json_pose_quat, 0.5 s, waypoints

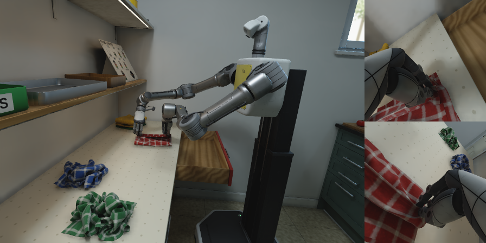R 691 -259 860, 14 0 -99, -2 100 -1, 0, tips 19 50 132, 28 60 136, 6 59 135, -12 54 132. L 494 -266 860, 0 -7 -100, -10 99 -7, 0, tips 18 -46 133, 23 -59 135, 5 -58 135, -11 -53 131. Base. Camera 514 1059 1313, -8 -96 -26, -100 7 7
{"right": {"position": [0.691, -0.259, 0.860], "rotation": [0.069, -0.008, 0.998, -0.003], "gripper": 0.000, "thumb": [0.019, 0.050, 0.132], "index": [0.028, 0.060, 0.136], "middle": [0.006, 0.059, 0.135], "ring": [-0.012, 0.054, 0.132]}, "left": {"position": [0.494, -0.266, 0.860], "rotation": [0.001, -0.049, 0.998, -0.034], "gripper": 0.000, "thumb": [0.018, -0.046, 0.133], "index": [0.023, -0.059, 0.135], "middle": [0.005, -0.058, 0.135], "ring": [-0.011, -0.053, 0.131]}, "base": [0.000, 0.000, 0.000]}

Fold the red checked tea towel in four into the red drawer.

{"right": {"position": [0.691, -0.267, 0.848], "rotation": [0.063, -0.008, 0.998, -0.004], "thumb": [0.022, 0.080, 0.115], "index": [0.020, 0.038, 0.125], "middle": [0.006, 0.047, 0.129]}, "left": {"position": [0.494, -0.275, 0.847], "rotation": [0.004, -0.049, 0.998, -0.034], "thumb": [0.022, -0.079, 0.114], "index": [0.021, -0.038, 0.125], "middle": [0.006, -0.047, 0.129]}}
